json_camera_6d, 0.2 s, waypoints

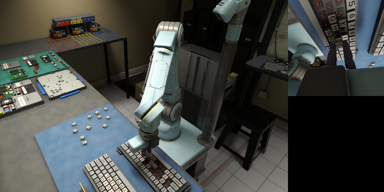R 15 208 727, -1 83 56, -81 33 -49, 15. Camera 1508, 1 -83 -56
{"arm": {"position": [0.015, 0.208, 0.727], "rotation": [0.592, 0.459, -0.662, -0.806, 0.327, -0.494], "gripper": 0.015}}

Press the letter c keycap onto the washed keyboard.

{"arm": {"position": [0.053, 0.227, 0.707], "rotation": [0.606, 0.450, -0.656, -0.796, 0.338, -0.503], "gripper": 0.012}}
